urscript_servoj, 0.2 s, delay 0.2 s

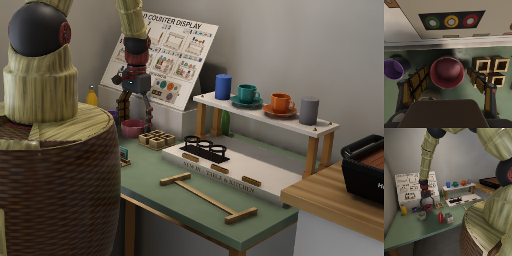R joints -12 37 36 75 0 32 28, 638 124 4, 0 0 -100, -27 -96 0, 104. Torso joints 263. Base. Camera -961 -854 635, 85 41 -32, 45 -89 5
servoj([-0.2016, 0.6375, 0.6241, 1.3168, -0.0032, 0.5583, 0.4807])
rq_move(54)
set_torso([0.263])
set_base([0.000, 0.000, 0.0000])

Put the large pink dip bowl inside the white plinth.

servoj([-0.2026, 0.6384, 0.6239, 1.3162, -0.0033, 0.5587, 0.4819])
rq_move(93)
set_base([0.000, 0.000, 0.0004])
